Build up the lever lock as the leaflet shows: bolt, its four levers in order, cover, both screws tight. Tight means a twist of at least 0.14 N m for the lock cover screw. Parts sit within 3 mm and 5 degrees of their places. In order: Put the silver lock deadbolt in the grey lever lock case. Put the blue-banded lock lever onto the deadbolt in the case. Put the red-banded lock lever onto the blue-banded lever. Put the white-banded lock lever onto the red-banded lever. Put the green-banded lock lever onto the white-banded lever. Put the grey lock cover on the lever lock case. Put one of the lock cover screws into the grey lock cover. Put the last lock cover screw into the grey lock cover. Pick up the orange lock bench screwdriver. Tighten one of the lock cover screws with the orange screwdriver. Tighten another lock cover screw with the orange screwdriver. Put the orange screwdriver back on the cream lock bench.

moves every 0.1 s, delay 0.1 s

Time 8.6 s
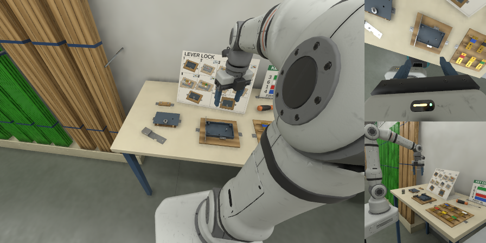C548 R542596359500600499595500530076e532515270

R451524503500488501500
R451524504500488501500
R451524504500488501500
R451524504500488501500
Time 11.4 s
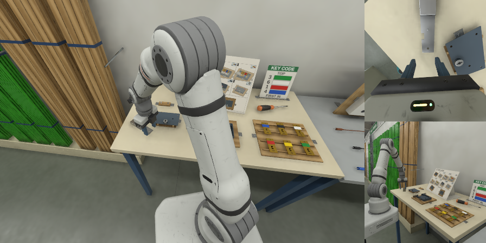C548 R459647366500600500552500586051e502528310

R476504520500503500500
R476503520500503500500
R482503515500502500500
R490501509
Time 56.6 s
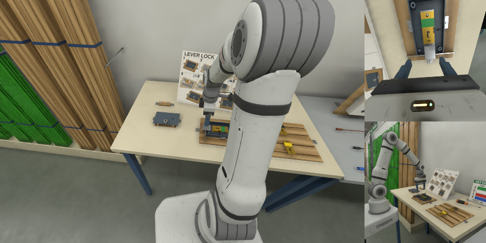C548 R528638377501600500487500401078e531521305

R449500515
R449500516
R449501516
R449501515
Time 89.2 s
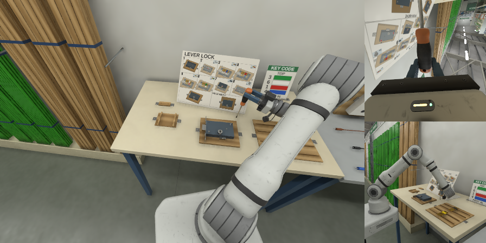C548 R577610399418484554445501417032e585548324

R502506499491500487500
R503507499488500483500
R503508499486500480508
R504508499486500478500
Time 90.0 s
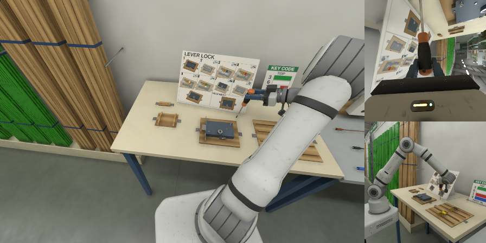C548 R579614397423538551445500416034e574535314

R505507498486500477500
R505507498486501478500
R505507499486501478500
R505508499486500478500
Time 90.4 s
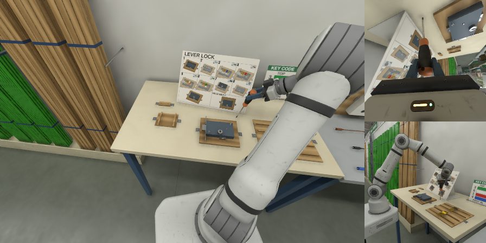C548 R581616396439569540445500416034e565529311

R504508499486500478500
R504509498486500478500
R504509499486500478500
R503508500487500480500
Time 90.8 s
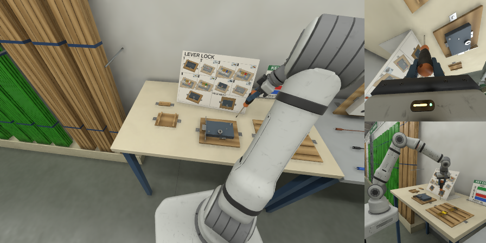C548 R582618395464590523445500416034e558526310

R502507501491500485500
R501506501494500490500
R501505500497501495500
hold
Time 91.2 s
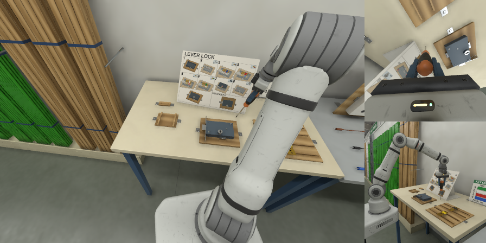C548 R583619395484598510445500416034e554526312

R500504501500500499500
hold
hold
R500500501500500500490
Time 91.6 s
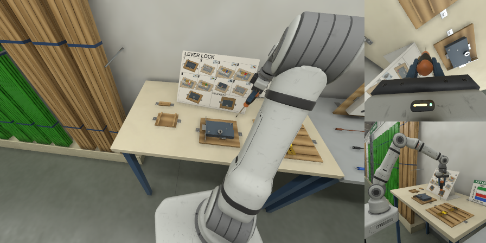C548 R584619395486599509445500416034e553526313

R500495501
R499484500
R499473499
R500470499
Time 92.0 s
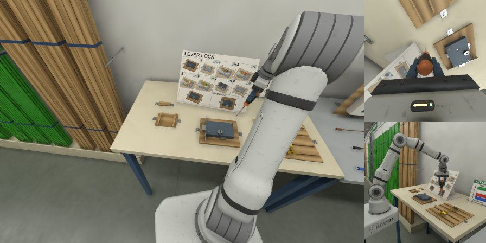C549 R583617394486599509445500416033e553526311

R501474500
R501482500
R500490500
hold
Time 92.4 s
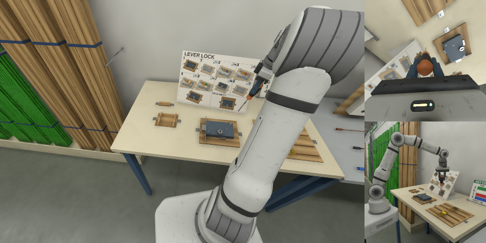C548 R583607394486599509445500416033e552524309

hold
R500499500
hold
hold
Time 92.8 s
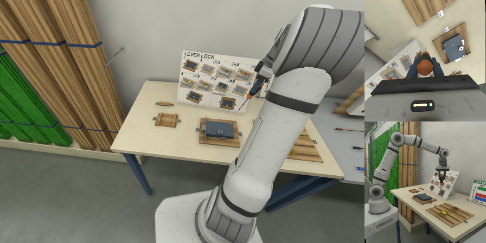C548 R583605394486599509445500416033e552524309

R500500500
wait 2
R499500499501497499500
R498500498501492499500
R497499497501484498500
R495499496502476497500
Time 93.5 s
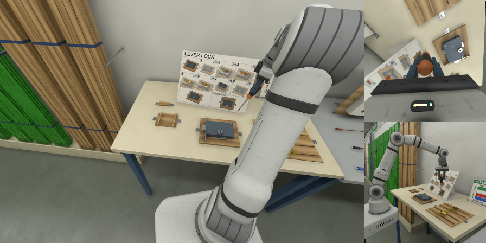C548 R583606394487599509452501412033e551524308

R493499495503467496500
R491499493503459495500
R490500491504452493500
R490499491504446493500
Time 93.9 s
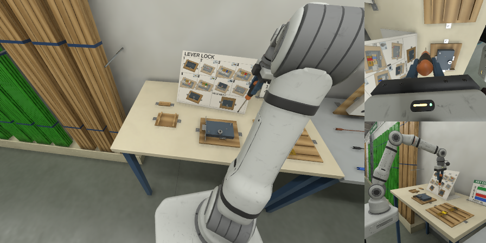C548 R580606392489599507502507400033e549523306

R489499491504444493500
R489499491504443492500
R488500491504443493500
R488499491504443493500
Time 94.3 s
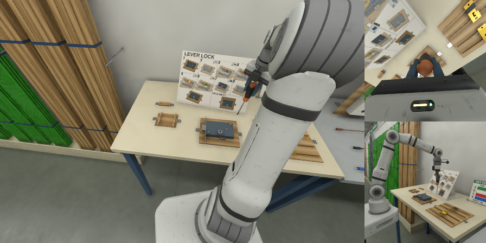C548 R575606388494600507574509434033e545521302

R489499491503443494500
R488499491501442495500
R487499490499442496500
R488499490499442497500
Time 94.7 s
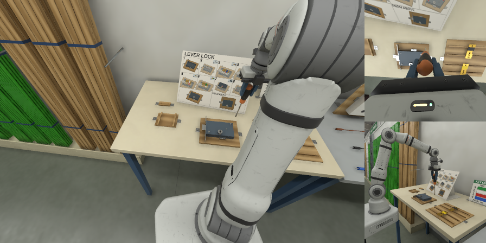C548 R570605384496600507599503511033e542519297

R488499490499443497500
R488499490499443496500
R488499491498445496500
R490500491498448497500
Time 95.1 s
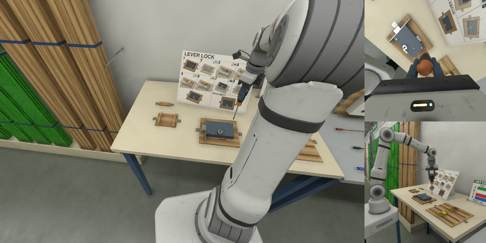C548 R565605380497600503560500580033e540518294

R492500492499455498500
R493499494500464498500
R495499496500474498500
R496500497499483499500
